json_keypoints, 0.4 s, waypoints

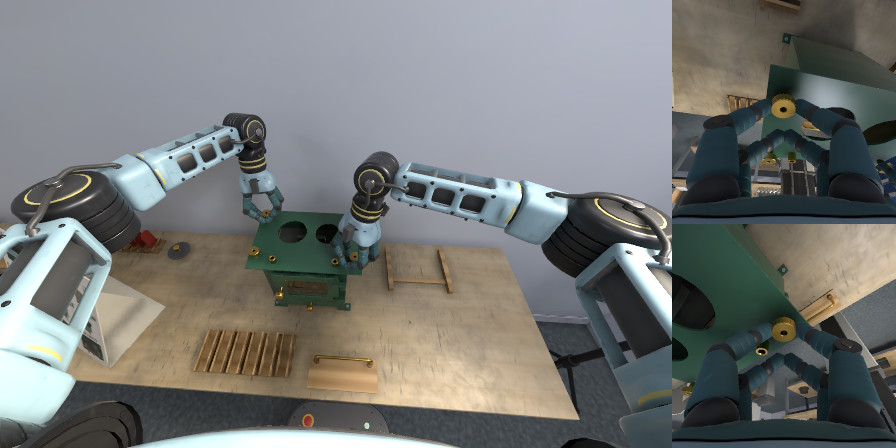R 426 -10 302, -20 16 -97, -64 -77 0, 18, tips 19 -17 131, 19 17 131, -19 6 127, -19 -6 127. L 548 217 302, -25 -6 -97, 20 -98 0, 18, tips 18 17 131, 19 -18 131, -19 -6 127, -19 6 127. Base. Camera 133 6 782, 64 4 -77, 6 -100 0
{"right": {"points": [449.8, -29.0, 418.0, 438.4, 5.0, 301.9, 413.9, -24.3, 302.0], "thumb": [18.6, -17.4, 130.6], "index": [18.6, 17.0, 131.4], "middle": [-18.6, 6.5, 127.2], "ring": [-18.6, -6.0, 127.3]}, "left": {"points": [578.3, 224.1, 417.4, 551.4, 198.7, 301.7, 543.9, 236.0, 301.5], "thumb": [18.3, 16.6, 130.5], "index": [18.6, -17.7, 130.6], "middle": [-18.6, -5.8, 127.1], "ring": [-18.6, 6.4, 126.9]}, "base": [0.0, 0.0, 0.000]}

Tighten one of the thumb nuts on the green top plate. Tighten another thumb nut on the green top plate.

{"right": {"points": [437.1, -34.5, 417.9, 452.9, -5.8, 301.8, 430.0, -2.3, 301.9], "thumb": [18.6, -8.8, 127.6], "index": [18.6, 1.3, 125.3], "middle": [-18.6, 4.0, 126.2], "ring": [-18.6, -3.5, 126.4]}, "left": {"points": [573.3, 210.9, 417.8, 543.8, 225.6, 301.8, 560.7, 241.0, 301.8], "thumb": [18.6, 6.6, 127.5], "index": [18.6, -1.2, 124.1], "middle": [-18.6, -1.2, 124.9], "ring": [-18.6, 2.9, 125.4]}}
